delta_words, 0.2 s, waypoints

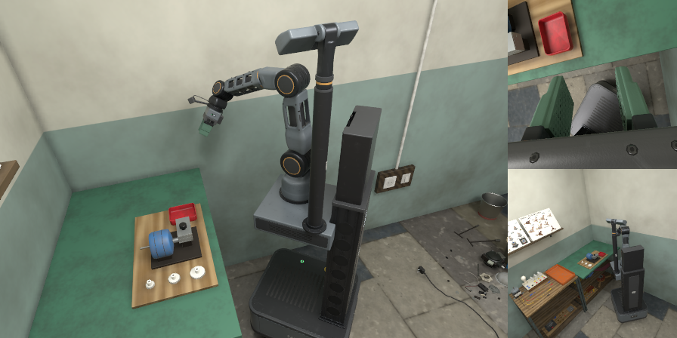R -249 631 1230, -51 80 -30, -21 22 95, 44. Base. Camera 931, -3 56 83, 100 6 0

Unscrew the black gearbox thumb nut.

R left 25 down 12 near 48 ccw 6 tipright 6 B500500500
